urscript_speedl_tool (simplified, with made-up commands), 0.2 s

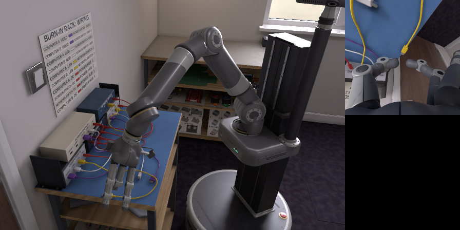R -187 692 683, -39 91 -16, 24 -6 -97, 16, tips 0 -21 158, 30 125 157, 0 19 160, -30 123 158. Base. Camera 756, 1 52 85, 100 -3 0

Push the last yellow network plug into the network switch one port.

speedl(in_tool([0.008, 0.029, -0.016, 0.34, -0.56, 0.58]), a=5)
rq_move(228)
set_thumb([0.000, 0.000, 0.000])
set_index([0.000, 0.000, 0.000])
set_middle([0.000, 0.000, 0.000])
set_ring([0.000, 0.000, 0.000])
set_base([0.000, 0.000, 0.00])
